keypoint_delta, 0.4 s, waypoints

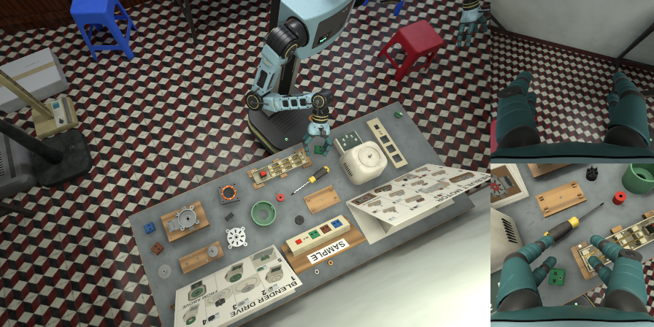R 284 1140 471, -1 76 -65, -100 0 1, 52, tips 19 -34 131, 19 34 131, -19 34 131, -19 -34 131. L 1037 1086 1017, 42 74 -52, -77 0 -64, 112, tips 19 66 131, 19 -66 131, -19 -66 131, -19 66 131. Base. Camera 2043, -1 94 34, 100 1 0

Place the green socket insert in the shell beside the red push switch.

R548531535476501495486501510t500500500i500500500m500500500r500500500 L501500501499500499499501499i500500500m500500500r500500500 B500500500
